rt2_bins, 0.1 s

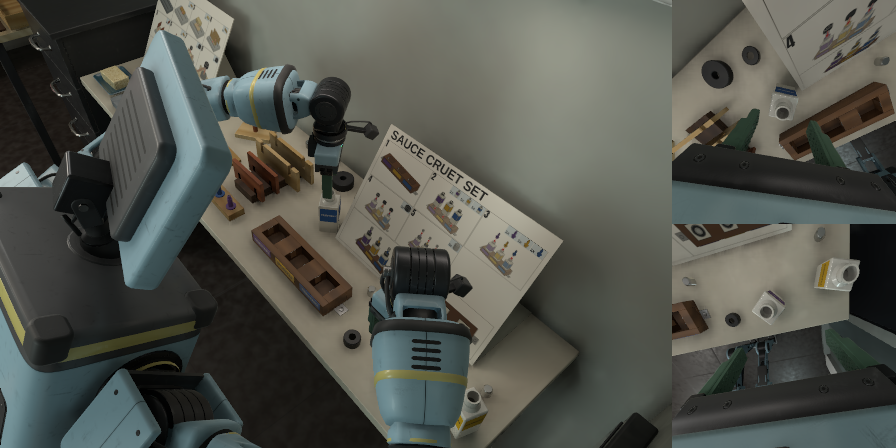R 416 -358 174, 0 1 -100, 0 -100 -1, 110. L 599 49 148, 0 1 -100, -73 -68 -1, 66. Base. Camera 82 -590 897, 44 52 -73, 77 -63 1

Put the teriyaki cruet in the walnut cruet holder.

0 128 128 128 128 128 128 0 128 128 124 128 128 128 101 128 128 128
